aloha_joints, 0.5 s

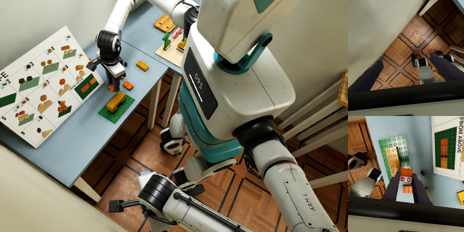R joints 80 68 -92 126 -100 83 -144, 354 -280 109, 0 0 -100, 38 -93 0, 30. L joints -30 131 31 126 116 -66 52, 355 261 235, 0 0 -100, 0 -100 0, 128. Torso joints 390. Base. Camera 412 307 927, -29 -40 -87, -93 33 16
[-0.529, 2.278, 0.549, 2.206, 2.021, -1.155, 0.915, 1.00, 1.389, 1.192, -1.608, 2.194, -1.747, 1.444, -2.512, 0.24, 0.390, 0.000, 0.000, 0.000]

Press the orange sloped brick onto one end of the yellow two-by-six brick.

[-0.529, 2.278, 0.549, 2.206, 2.022, -1.155, 0.915, 1.00, 1.381, 0.970, -1.603, 2.097, -1.761, 1.459, -2.703, 0.16, 0.390, 0.000, 0.000, 0.000]
